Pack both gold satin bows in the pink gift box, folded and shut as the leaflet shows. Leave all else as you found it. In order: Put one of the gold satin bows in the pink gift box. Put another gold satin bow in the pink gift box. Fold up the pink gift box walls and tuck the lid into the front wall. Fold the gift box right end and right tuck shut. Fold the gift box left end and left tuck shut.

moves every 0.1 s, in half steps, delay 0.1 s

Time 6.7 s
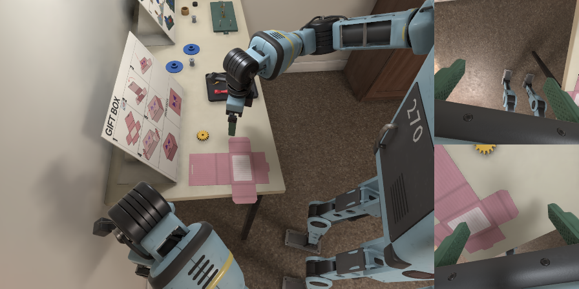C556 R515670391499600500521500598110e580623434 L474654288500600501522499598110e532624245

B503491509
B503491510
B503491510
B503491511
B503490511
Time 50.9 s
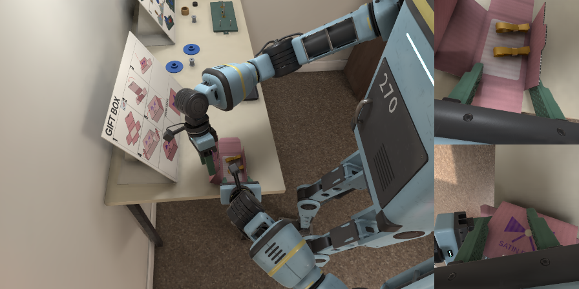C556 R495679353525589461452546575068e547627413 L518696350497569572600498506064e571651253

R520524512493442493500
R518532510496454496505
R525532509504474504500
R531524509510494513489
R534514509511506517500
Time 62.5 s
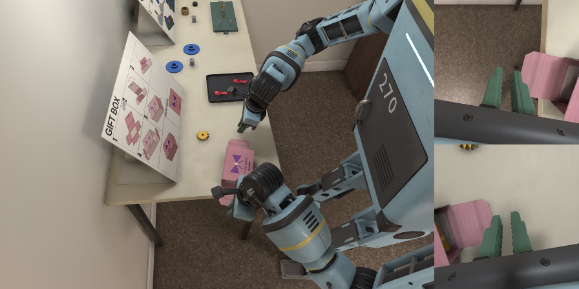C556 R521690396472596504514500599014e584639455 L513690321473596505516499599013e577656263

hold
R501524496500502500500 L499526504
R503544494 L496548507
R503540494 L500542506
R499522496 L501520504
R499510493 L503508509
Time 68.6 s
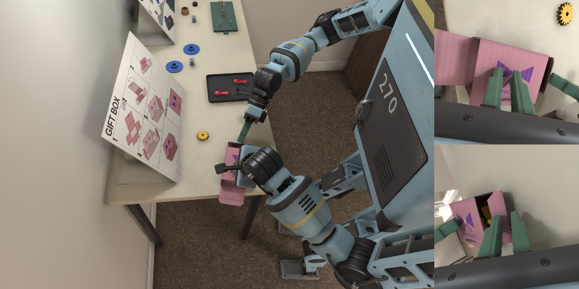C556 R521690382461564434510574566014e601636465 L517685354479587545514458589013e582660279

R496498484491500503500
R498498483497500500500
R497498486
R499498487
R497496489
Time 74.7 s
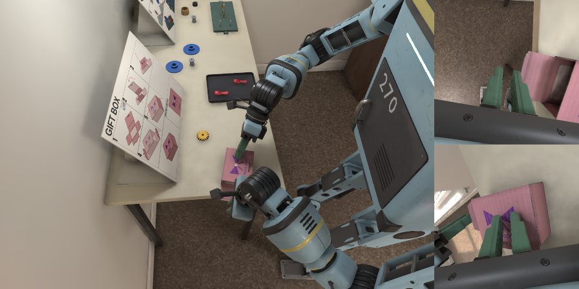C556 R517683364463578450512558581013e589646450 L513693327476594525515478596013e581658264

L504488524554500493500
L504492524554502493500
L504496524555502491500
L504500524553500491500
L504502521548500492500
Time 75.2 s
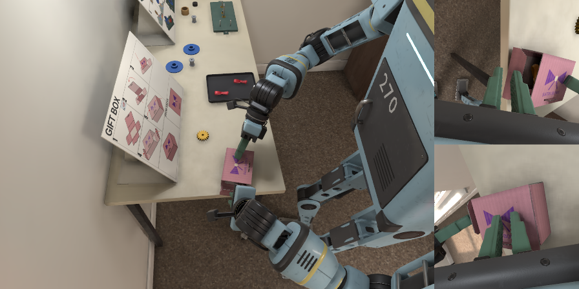C556 R517683364463578450512558581013e589646450 L514691333483574565512437576013e590660260

L502500517535500494500
L501498516520500498500
L502498517508500500500
L502500517
L501500516
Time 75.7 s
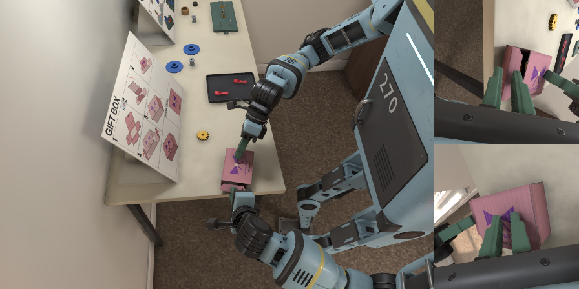C556 R517683364463578450512558581013e589646450 L515690337484562577510423563013e592661262

L501498513
L501496510
L501494510
L500488511
L500484511
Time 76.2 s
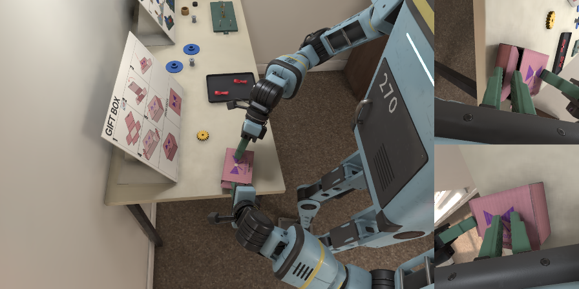C556 R517683364463578450512558581013e589646450 L516688340484562577510424564014e592661263

L501488513
L502494517
L502498517501500499500
L502498517
L502500517
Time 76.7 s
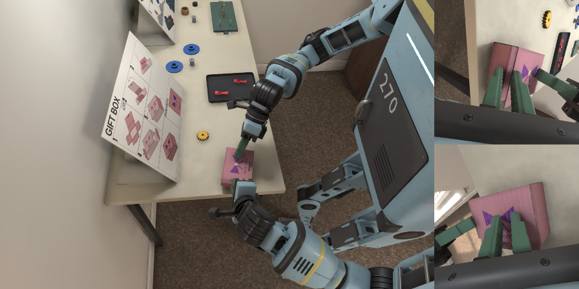C556 R517683364463578450512557581014e589645450 L516687342484563576510424564013e591661265

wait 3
R500512494
R499512496
hold
hold
R502512493
R504510493
hold
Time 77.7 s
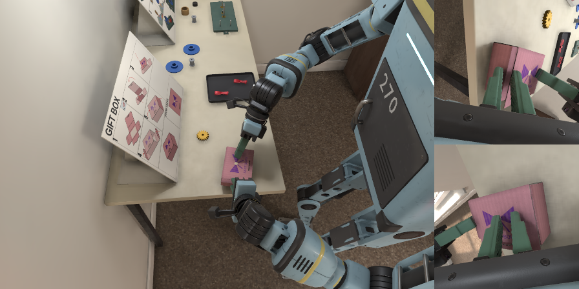C556 R517683365463579451512557581014e588645450 L516687342484563576510424564013e591661265

R504512493
hold
R502512493
hold
hold
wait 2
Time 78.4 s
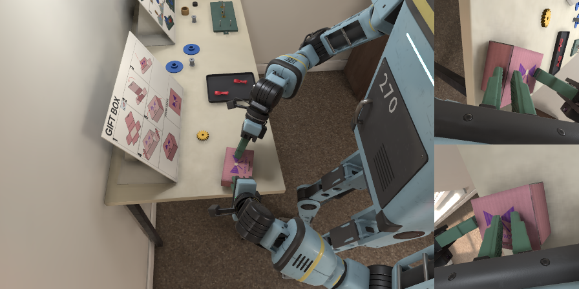C556 R517683364463578450512557581014e588646450 L516687343484562577510424564014e591661265

hold
L500500503
L500500506
hold
hold
L499498499500500500500
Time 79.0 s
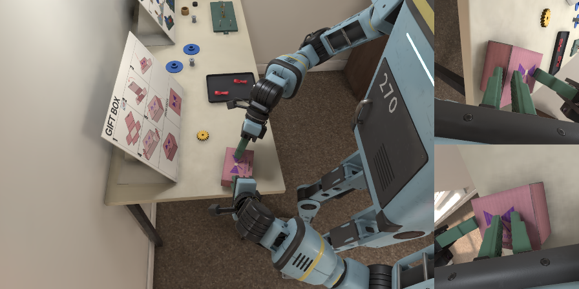C556 R517683364463578450512557581014e588646450 L516687344484562577510424564014e591661266

R503510497 L499492490497500500500
R503500497 L499484476493500501500
R503490497 L502474462486500503500
R506470506 L511460454482500504500
R511452517503500500540 L518450447477500502540
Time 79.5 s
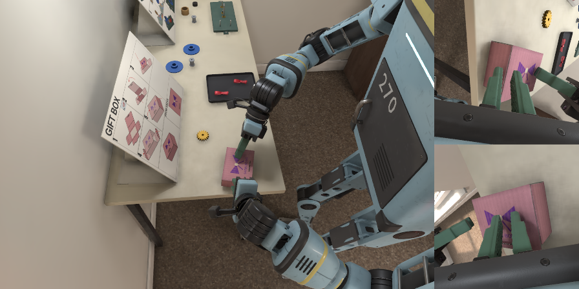C556 R518682364464579450513557581014e588645451 L516682338483568572511429570013e590660260

R526450539507500499540e502468540 L525446445474500502540
R537454559510500499540 L525448448473500504540
R545462570511500497532 L522462459479500504531
R547474572513500496500 L516478473487500501500
R538484557511500497500 L507490487494500500500
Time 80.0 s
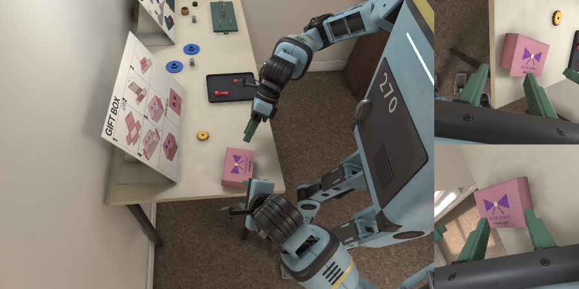C556 R528669380464583458514549586060e593634464 L523669324481581555513446583060e588657252

R526490539509500497500 L501496496
R512496519504500499500
hold
L500502500
hold
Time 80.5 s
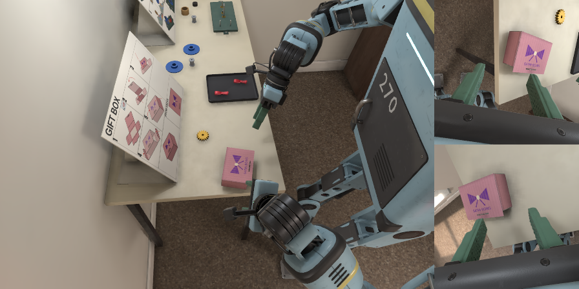C556 R532667385465585461514546588060e596631468 L523668324481581555513447584060e588657251

hold
hold
hold
hold
L501502499
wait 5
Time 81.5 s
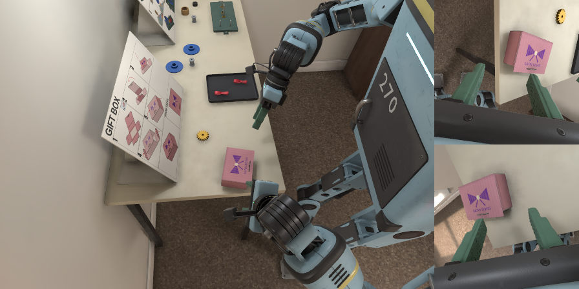C556 R532667385465585461514546588060e596631468 L523669324481581555513447584060e588657251

hold
hold
hold
hold
hold
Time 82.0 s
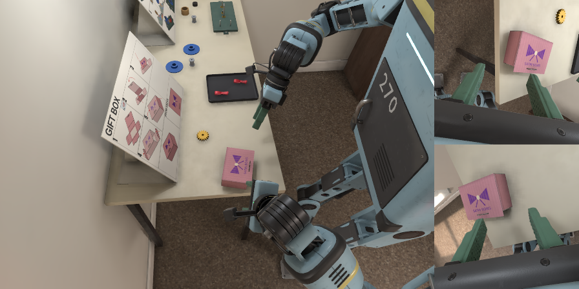C556 R532667385465585461514546588060e596631468 L523669324481581555513447584060e588657251

done
